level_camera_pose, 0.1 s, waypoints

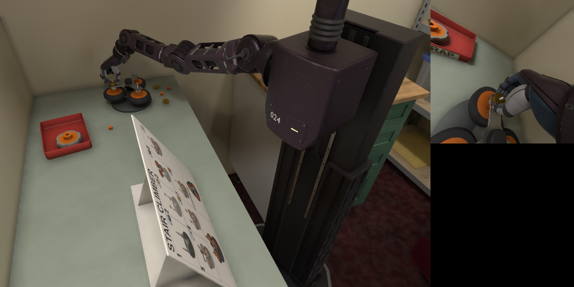R -396 642 1115, 1 100 -1, -100 1 6, 18, tips 14 24 104, 20 54 105, 5 55 104, -8 34 53, -18 33 48. Base. Camera 746, 2 65 76, 100 -2 0
R401660529501600499400501506018t500500500i500500500m500500500r500500500l500500500 B500500500

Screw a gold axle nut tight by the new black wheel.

R401660529501600499435501576003t500526490i498491497m500490496r499500497l501500498
